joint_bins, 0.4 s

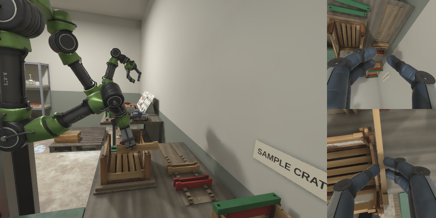R joints 4 -11 131 36 -100 95, 441 -191 204, 32 -10 -94, -6 -99 9, 2, tips 0 -9 144, 12 11 146, -12 10 146. L joints 35 25 136 42 -106 -162, 500 336 471, 31 -43 -85, 95 21 24, 18, tips 0 18 145, 12 -17 146, -12 -17 146. Torso joints 739. Base. Camera 393 -850 490, 26 95 -18, 97 -25 6

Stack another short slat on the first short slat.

117 111 134 124 134 127 0 128 128 128 128 128 128 128 128 128 128 128 127 127 128 128 37 128 128 128 128 128 128 128 128 128 128 128 128 128
